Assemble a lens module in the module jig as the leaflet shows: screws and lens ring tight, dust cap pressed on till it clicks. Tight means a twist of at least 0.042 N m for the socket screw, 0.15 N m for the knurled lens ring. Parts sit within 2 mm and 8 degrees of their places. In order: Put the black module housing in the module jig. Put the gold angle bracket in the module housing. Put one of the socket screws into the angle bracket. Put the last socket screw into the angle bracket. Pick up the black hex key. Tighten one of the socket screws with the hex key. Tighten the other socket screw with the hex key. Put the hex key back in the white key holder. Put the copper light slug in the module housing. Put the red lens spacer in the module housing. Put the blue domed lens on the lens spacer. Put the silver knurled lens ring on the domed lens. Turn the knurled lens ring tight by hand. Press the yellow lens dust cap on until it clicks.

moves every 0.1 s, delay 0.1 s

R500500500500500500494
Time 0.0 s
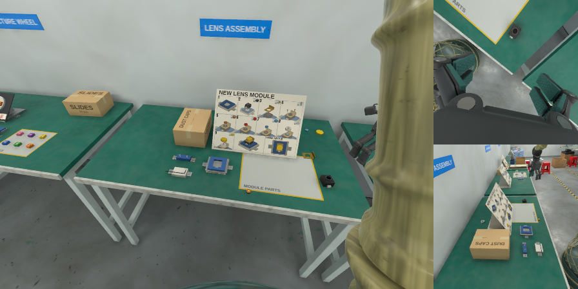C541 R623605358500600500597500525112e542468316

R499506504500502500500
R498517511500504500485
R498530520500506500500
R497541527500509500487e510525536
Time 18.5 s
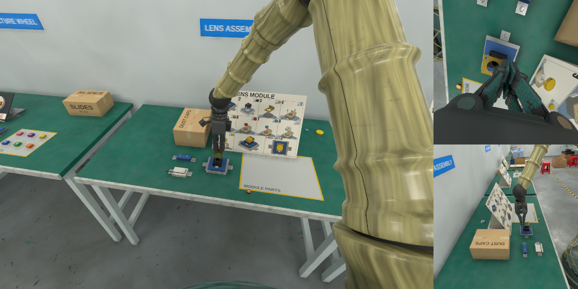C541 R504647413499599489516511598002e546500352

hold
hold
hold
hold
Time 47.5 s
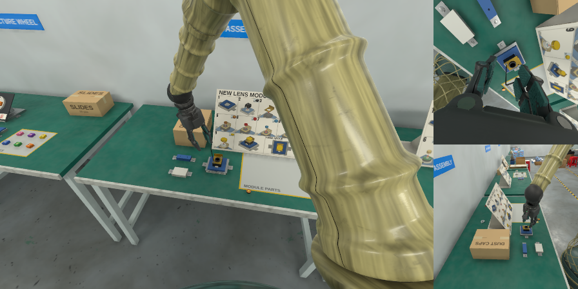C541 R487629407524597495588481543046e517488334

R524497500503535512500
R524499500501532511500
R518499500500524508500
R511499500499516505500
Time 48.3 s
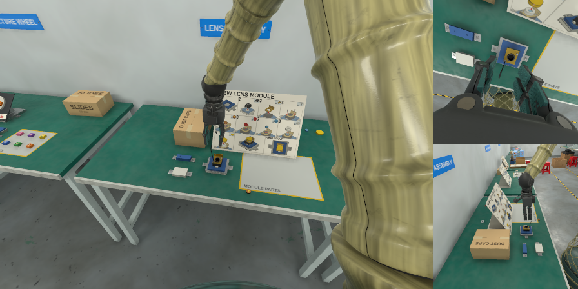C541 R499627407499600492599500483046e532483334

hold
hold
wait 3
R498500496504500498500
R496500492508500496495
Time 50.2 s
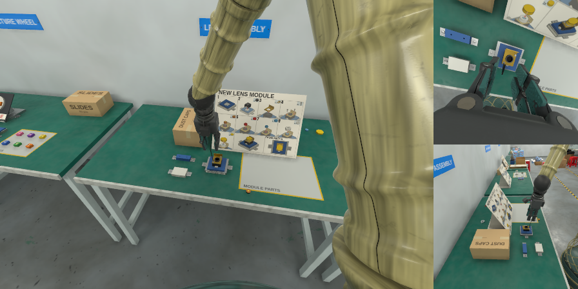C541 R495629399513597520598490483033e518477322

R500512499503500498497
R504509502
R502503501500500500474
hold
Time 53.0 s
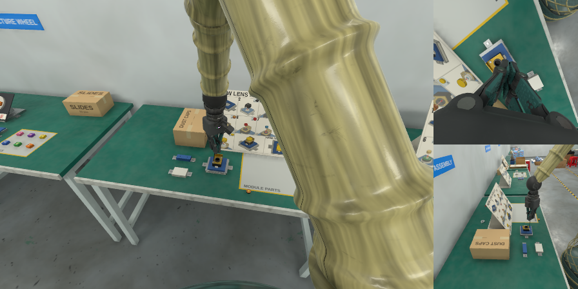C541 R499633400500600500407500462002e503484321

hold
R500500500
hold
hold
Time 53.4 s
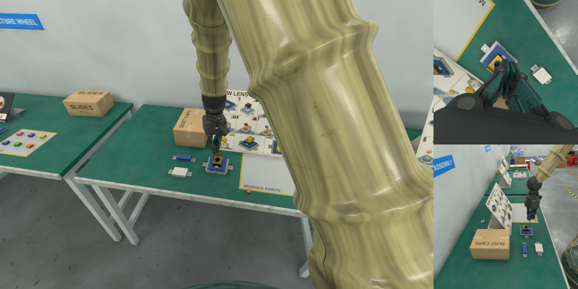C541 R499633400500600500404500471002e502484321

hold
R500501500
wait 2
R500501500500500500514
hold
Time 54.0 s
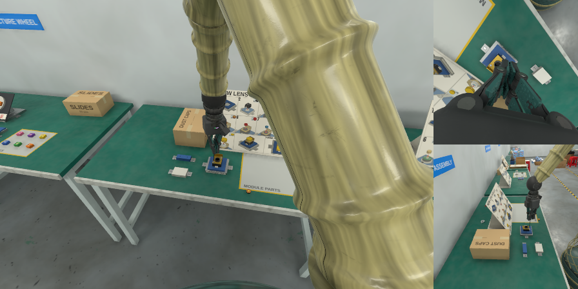C541 R499633400500600500404500471003e503484321

hold
hold
R500497500500494500522
R500493500500481500500
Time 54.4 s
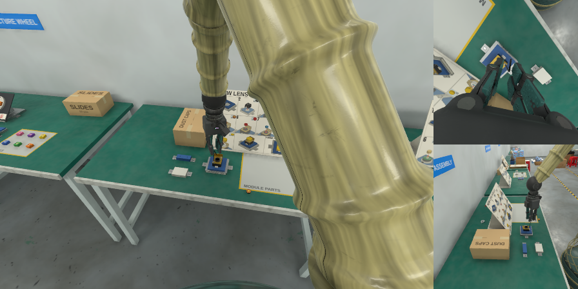C541 R499633400500600500406500467032e503483322

R500491500500466500514
R500490499501454500500
R500491499501446500500e544489508
R500493499500444500500e548492512
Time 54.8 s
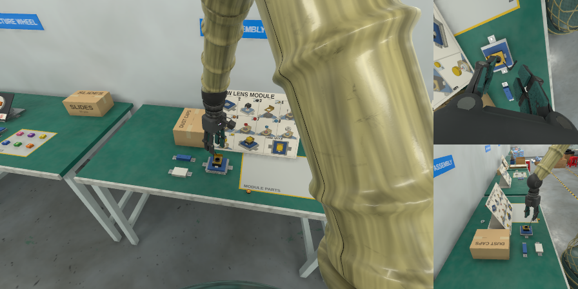C541 R499629400500600501445501416046e517479324

R500496500500444500500e546496513
R500498500501444500500
R500499499501443500500
R500500499501443500500
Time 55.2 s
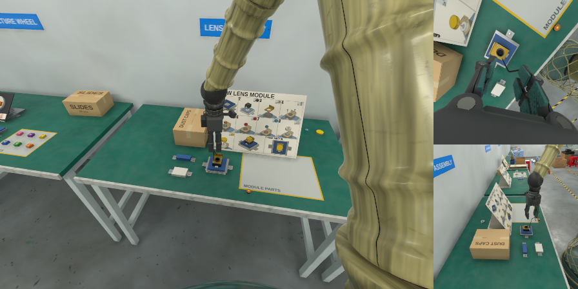C541 R500627400500600502528502404046e536478329

R500500499500444499500e544508516
R500500499500444499500
R500500499501444499500
R500500499501444499500e541514515
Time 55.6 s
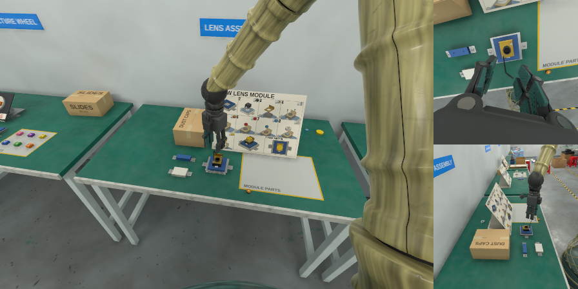C541 R499627399499600503591502459046e554482336

R500500499501444499500
R501500499501444499500e541519515
R500500499501444499500
R499500499502444498500e536522514
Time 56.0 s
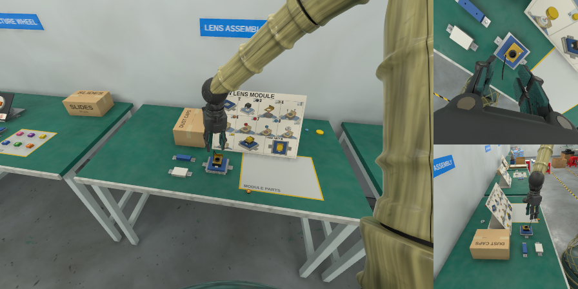C541 R500628399499600503591500542046e572490342

R499500499502444498500
R500500499501444498500
R500500499501444498500e528523511
R500500499501443498500
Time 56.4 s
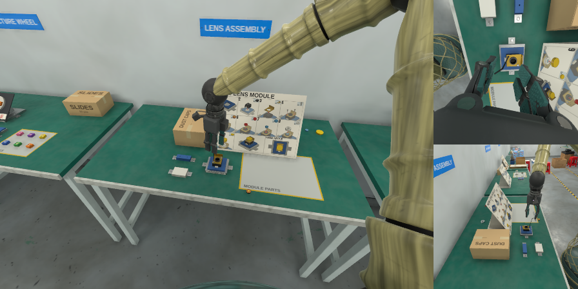C541 R500628399499600505528496596046e585500347

R500500500502444497500e524523509
R500500499502445497500
R500500499502446497500
R500500499502447497500e517519506
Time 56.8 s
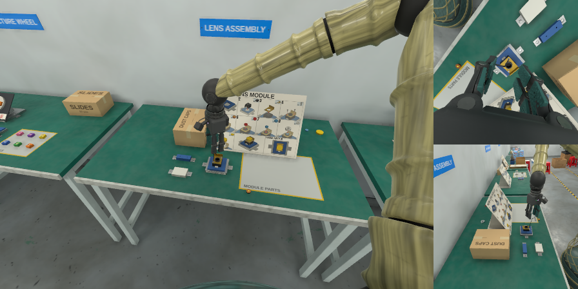C541 R500628398498600506447494584046e594509351

R499500499501446497500
R500500499501446497500
R500500499502447497500e513516504
R500500499502448497500
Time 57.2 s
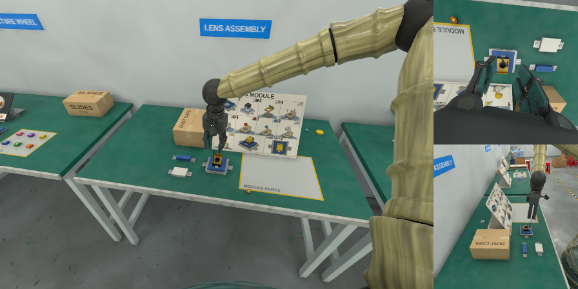C541 R500628398498600507402497519046e601517353

R499500499501450497500e510515504
R500500500501468498500
R500500500501489499500
hold
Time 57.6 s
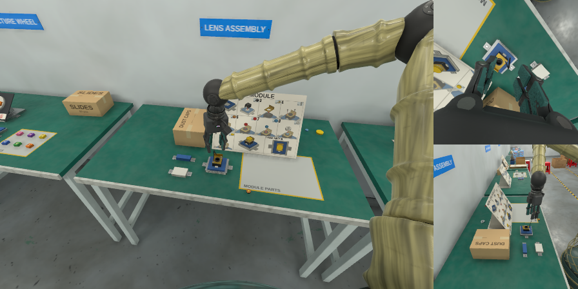C541 R500628398498600508404500471046e603520354

R499499499500500500500
hold
hold
hold
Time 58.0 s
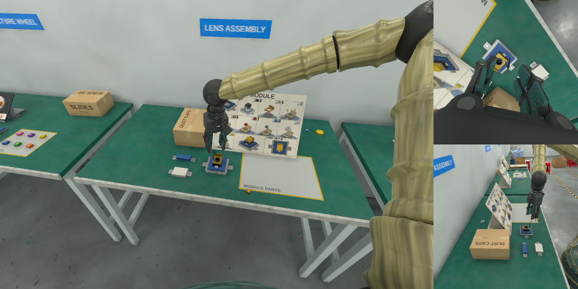C541 R500627398498600508404500471046e603520354

R499500500
hold
hold
hold
R498506498502494498494
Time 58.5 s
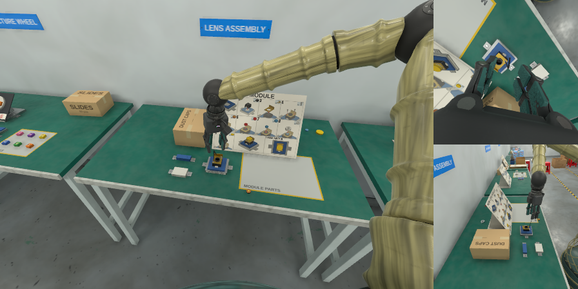C541 R500628398498600508404500471046e603520354

R496512497504488496487
R496512497503490496500
R498508498502494497493
R500505499
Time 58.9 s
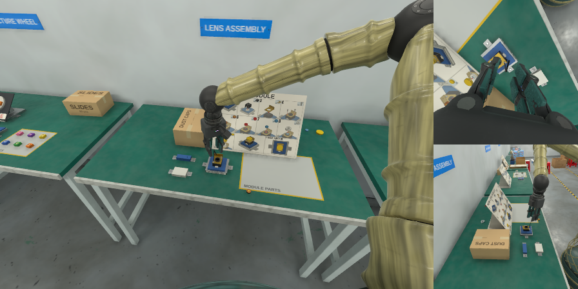C541 R499632397501599512409506458025e599520355

R500503499
R500501499500499500500
hold
hold
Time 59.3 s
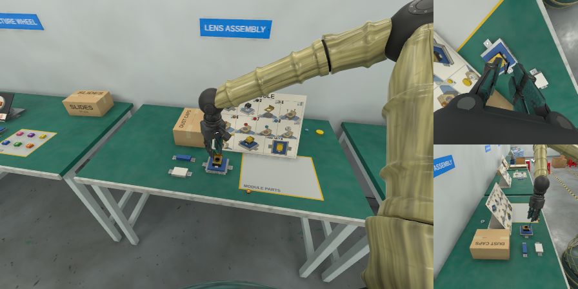C541 R499633397502599512410507457026e599520356

R499500500500500500475
Re501503501
hold
hold
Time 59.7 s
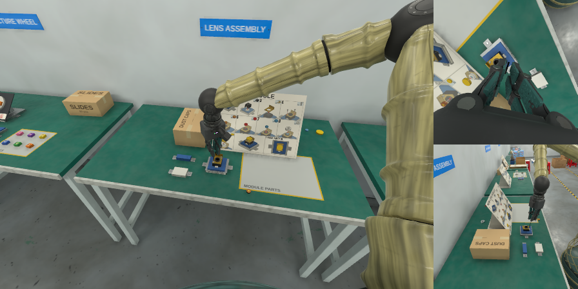C541 R499633397501599512410507457002e599521356

hold
hold
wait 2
R498500501498524503500
R496500503496548505500e491494501
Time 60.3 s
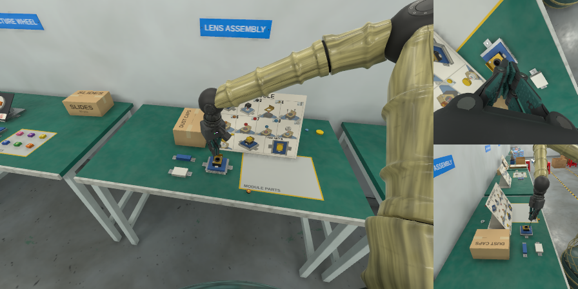C541 R498633397501599512408506461002e598520356

R495500504495556505500e489495502
R495500505495557504500e488495502
R496500506496557503500e486492501
R496500507496557502500e485490500
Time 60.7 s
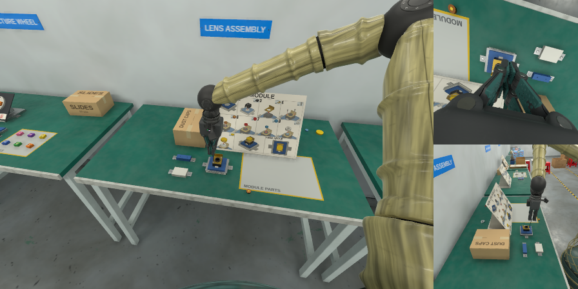C541 R497633399501600504410499543002e593517356

R496500506497556501500e483487498
R497500505499555500500e481483495
R498500504500556500500e480480494
R499500504500556500500e479479493
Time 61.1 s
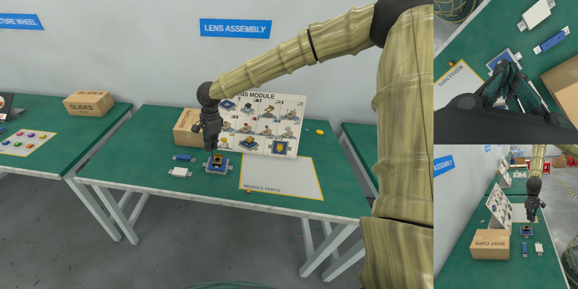C541 R495633402500600500473500596002e585510355

R500500505500557500500e477478492
R501500505500557500500e475478490
R502500504500557500500e474478489
R503500503500557499500e472478489
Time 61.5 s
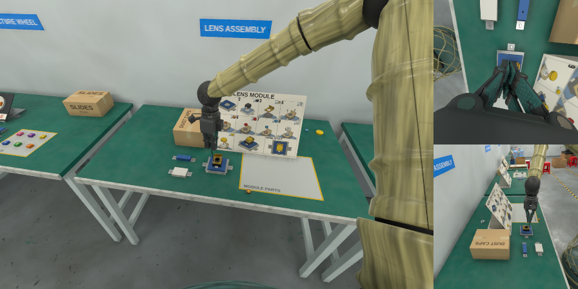C541 R496633404500600500556501583002e574501351

R504501503500557499500
R505501502500557499500
R505501500500557500500e467481486
R505501499500557500500e467483485
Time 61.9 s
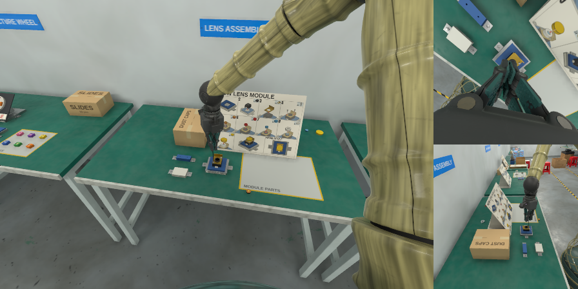C541 R497633405500600500598500521002e563493346

R505501498500557500500e464484485
R504501497499557499500e462485485
R503501496499557499500e459487484
R502501495500557500500e459489483
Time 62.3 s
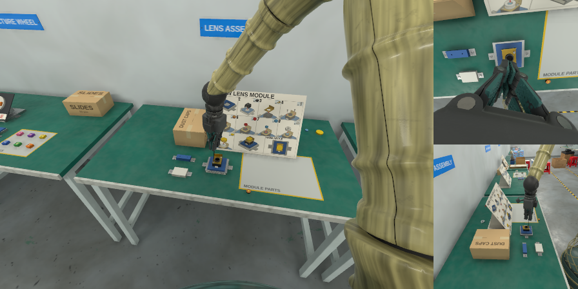C541 R500633404500600500572500431002e544485338

R502501494500557500500e459491483
R501501494500557500500e458494484
R499501495500556500500e457497484
R498501495500556499500e456499484
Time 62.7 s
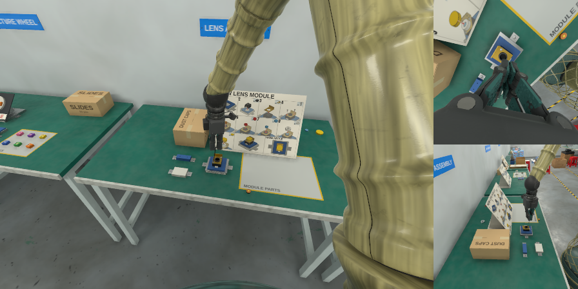C541 R501633402500600500494500400002e526481330

R497501495499557500500e455502484
R496501495500556500500e455505483
R496501497500552500500e459507484
R496501498500547500500e469507489
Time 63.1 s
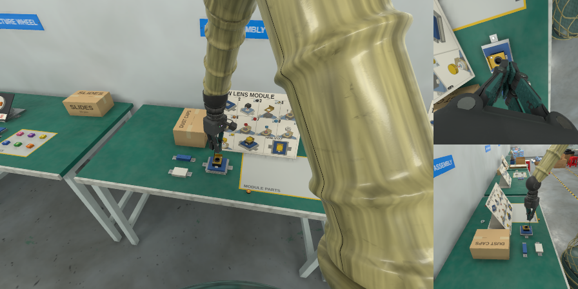C541 R500633401500600500427500431002e511482325

R496501499500537500500e484504495
R498501500500519500500e495501499
hold
hold
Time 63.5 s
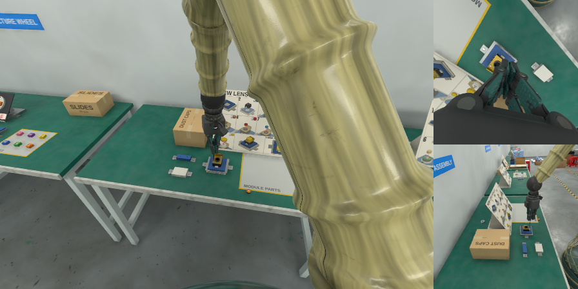C541 R499633400500600500402500478002e503484322

R500501499500500500514
hold
hold
R500500500
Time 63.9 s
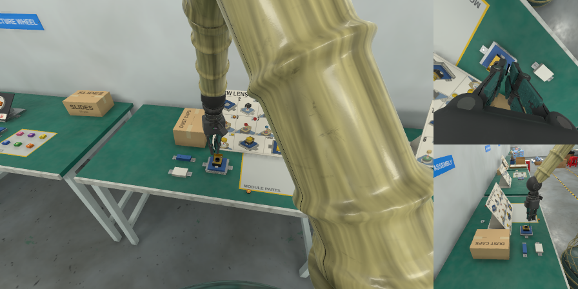C541 R499633400500600500402500479020e503484322

R500500500501498500522
R500497500501488500500
R500492500500475500514
R500489500500461500500e532489505
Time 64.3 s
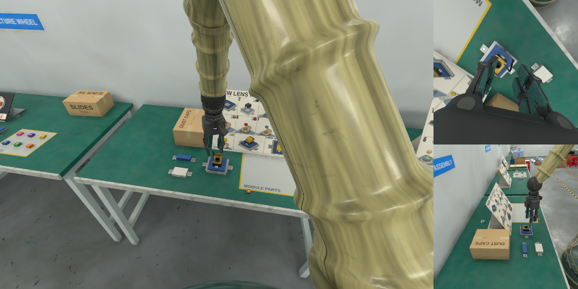C541 R499632400500600500406500466045e507482322

R500489499500450500500e541488508
R500492499501444500500e544491510
R500495499501443500500e544495512
R499497499500444500500e543498513
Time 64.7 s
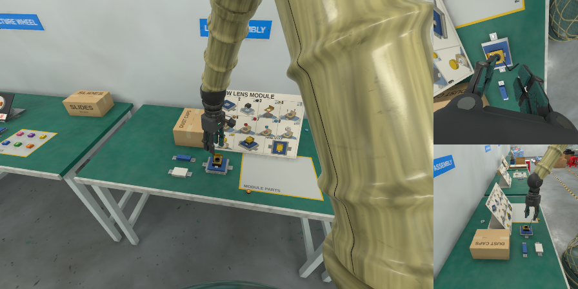C541 R499628400500600501456501410046e525478326

R500499500500444500500
R500500499501444500500e543504515
R500500499501444499500
R500499499501444499500e542509515
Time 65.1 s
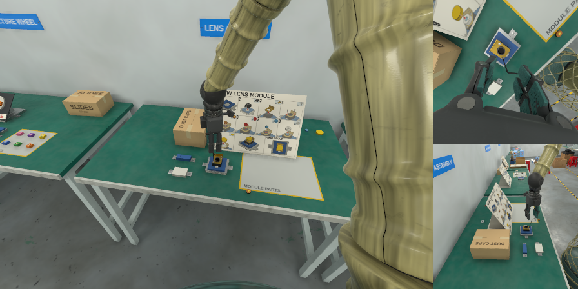C541 R499628399499600502539502408046e542479332

R499500499501444499500
R500500499501444499500e543514516
R500500499501444499500
R500500499501444499500
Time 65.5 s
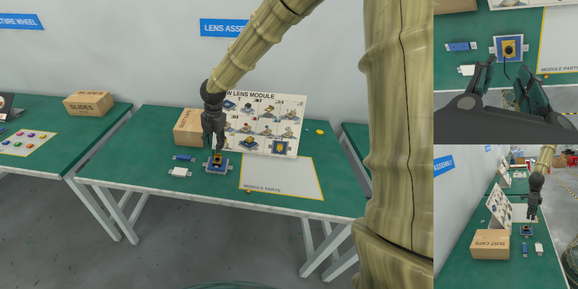C541 R499628399499600503595502469046e561485339

R500500499501443498500e539520515
R500500499501443498500
R500500499501444498500
R500500499501444498500e531523512
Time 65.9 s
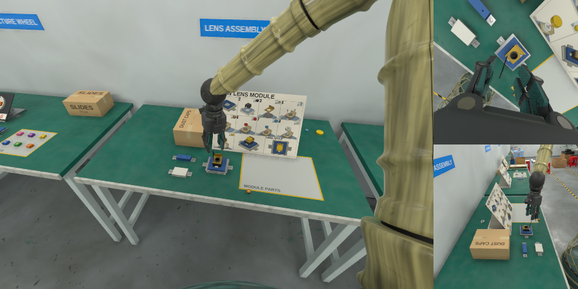C541 R499628399499600504585499553046e576494344

R499500499501444498500
R500500499501444498500e528524511
R500500500502444497500
R499500499502445497500e521522509
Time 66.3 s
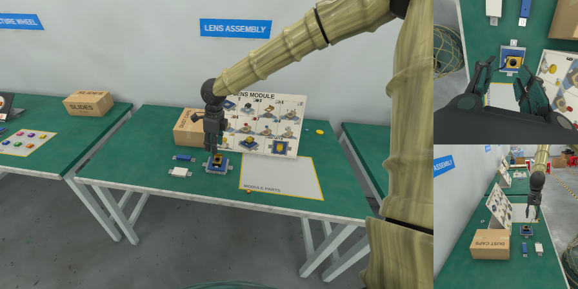C541 R499628399499600505526496596046e586502348

R499499499501445497500
R500500499501446497500
R500500499501446497500e516519506
R499500499501446497500
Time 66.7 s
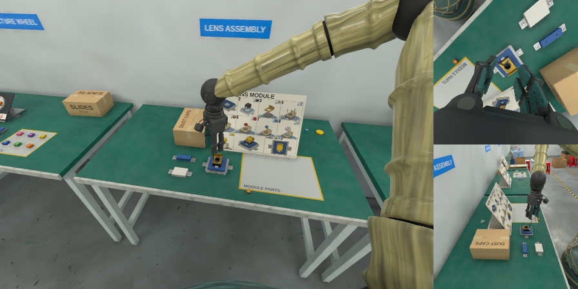C541 R499628398499600506438494578046e596512352

R500500499502446497500e514517505
R500500499502447497500
R500500499501448497500e511515504
R500500499501457497500
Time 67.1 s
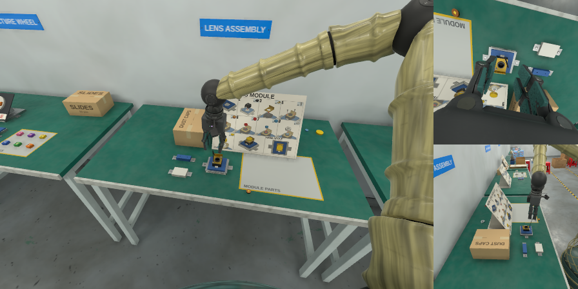C541 R499628398498600508400498508046e601519354

R500500500501477498500
hold
hold
hold
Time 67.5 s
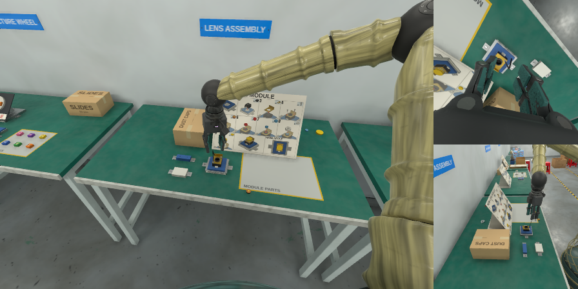C541 R499628398498600508403500478046e602520354

hold
hold
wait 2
R497506498501497497494
R495512498502495494487e483499507
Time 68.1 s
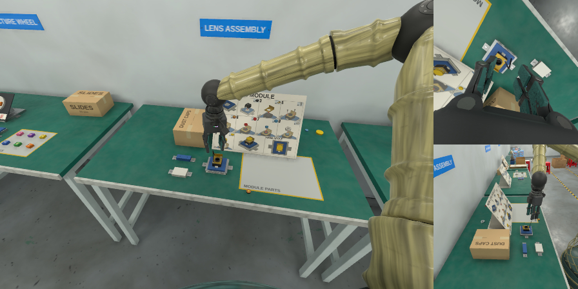C541 R498629398500600509403502477045e600520355

R495512498502496494500e484500507
R497508499501498497494
R500505499501499499500
R500503499
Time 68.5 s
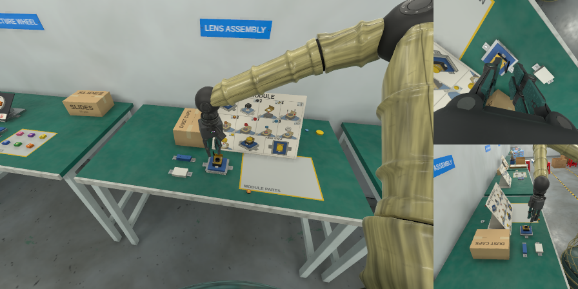C541 R497633397505599511404508473027e595520357

hold
R499500500
R500500500500500500474
hold
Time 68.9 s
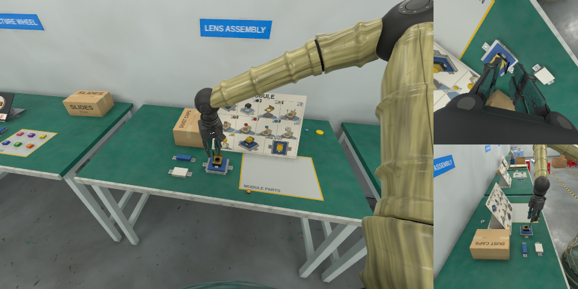C541 R497633397505599511404508473015e595520357

hold
hold
hold
hold
R499500501499524503500
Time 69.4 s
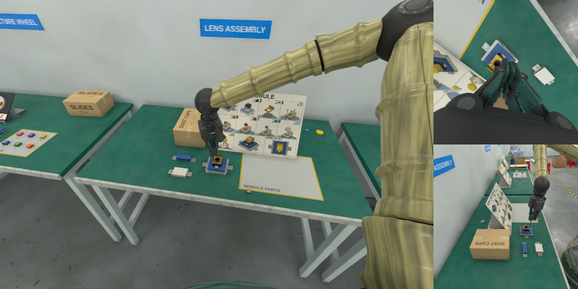C541 R497634397505599511404508473002e595520357

R497500503498547506500e494496499
R496500504497555506500
R497500505497555505500e493494499
R498500506496555504500e493494500
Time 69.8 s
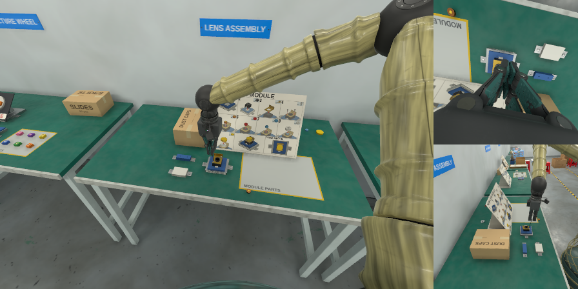C541 R496633399502600504412500547002e592517357

R498500507497555503500e491492499
R497500506498556502500e486487497
R498500505499556501500e482482495
R499500505500555500500e479480494
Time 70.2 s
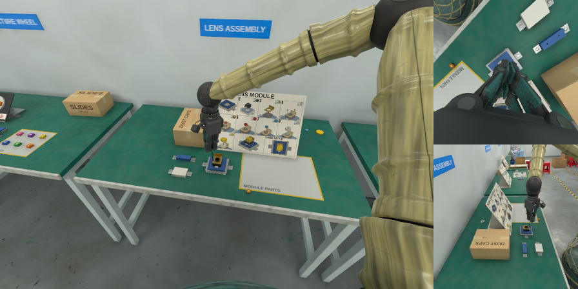C541 R495633402500600500477500597002e587512355

R500500504500555499500e478480493
R501500504500556499500e477479492
R501500504500556500500e475479491
R502500504500555500500e473479490
